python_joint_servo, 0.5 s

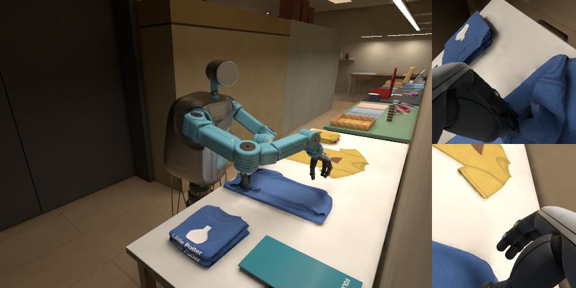R joints 88 33 -74 84 75 -60 4, 620 -109 902, 0 0 -100, 71 70 0, 45, tips 15 17 124, 21 77 125, 4 77 125. L joints 68 -1 -79 100 66 -68 -13, 310 -164 826, 0 0 -100, 27 96 -1, 0, tips 15 -41 125, 21 -50 126, 3 -47 125. Torso joints 229. Base. Camera 515 -1187 1413, -31 89 -34, 95 32 -1
right.servo_j([1.529, 0.578, -1.297, 1.464, 1.310, -1.043, 0.078])
right.gripper.move(0.045)
right.move_thumb(0.015, 0.017, 0.124)
right.move_index(0.021, 0.077, 0.125)
right.move_middle(0.004, 0.077, 0.125)
left.servo_j([1.183, -0.014, -1.386, 1.741, 1.149, -1.189, -0.225])
left.gripper.move(0.000)
left.move_thumb(0.015, -0.041, 0.125)
left.move_index(0.021, -0.050, 0.126)
left.move_middle(0.003, -0.047, 0.125)
torso.move(0.229)
base.move(0.000, 0.000, 0.000)

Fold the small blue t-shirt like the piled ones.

left.servo_j([1.188, 0.066, -1.324, 1.833, 1.200, -1.182, -0.243])
left.move_thumb(0.019, -0.074, 0.108)
left.move_index(0.019, -0.027, 0.114)
left.move_middle(0.005, -0.036, 0.119)
